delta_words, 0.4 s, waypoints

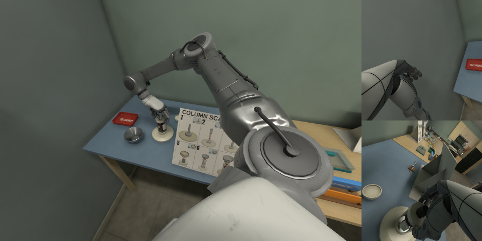R -113 472 504, 1 100 0, 90 0 -43, 57, tips 13 14 134, 25 87 135, 7 88 135, -11 43 71. L -531 141 239, 0 100 0, 64 0 -77, 104, tips 9 10 133, 25 -112 135, 6 -113 135, -11 -113 131. Base. Head -39 44. Camera 613, 0 70 72, 100 0 0

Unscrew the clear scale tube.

R left 1 down 1 away 1 cw 4 tipleft 1 close 5t500499500i500495500m500492500r500501499 L right 1 away 1 B500500500
